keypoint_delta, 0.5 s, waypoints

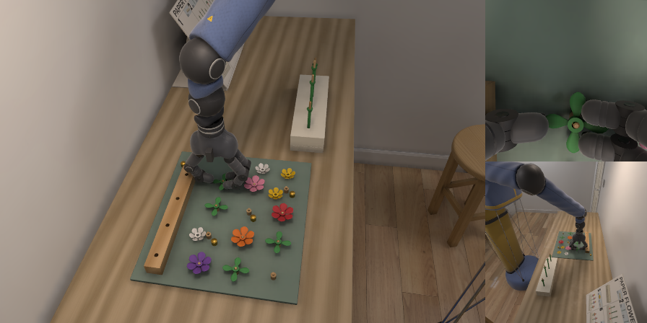R -105 797 718, 1 100 0, 98 -1 -18, 26, tips 0 -26 158, 15 22 160, -15 22 160. Base. Camera 817, -4 71 70, 100 6 0

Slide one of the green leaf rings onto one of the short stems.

R500483500505500499493500502t500502500i500497500m500497499
